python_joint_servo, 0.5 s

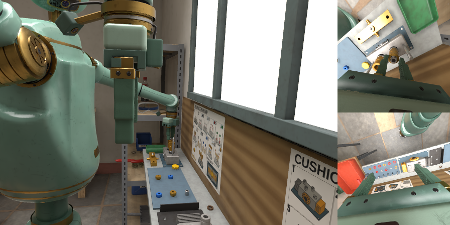R joints 17 137 -17 130 150 -77 39, 276 -401 414, 0 0 -100, 0 100 0, 110. L joints 63 63 -78 59 111 -84 -24, 453 563 126, -1 0 -100, 68 74 0, 29. Torso joints 435. Base. Camera 299 -715 480, 11 98 -16, 99 -10 3
right.servo_j([0.301, 2.383, -0.297, 2.269, 2.617, -1.335, 0.689])
right.gripper.move(0.110)
left.servo_j([1.108, 1.105, -1.358, 1.022, 1.932, -1.473, -0.413])
left.gripper.move(0.029)
torso.move(0.435)
base.move(0.000, 0.000, 0.000)

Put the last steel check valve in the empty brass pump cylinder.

right.servo_j([0.299, 2.383, -0.297, 2.268, 2.617, -1.335, 0.689])
left.servo_j([1.191, 1.176, -1.356, 1.286, 1.945, -1.612, -0.157])
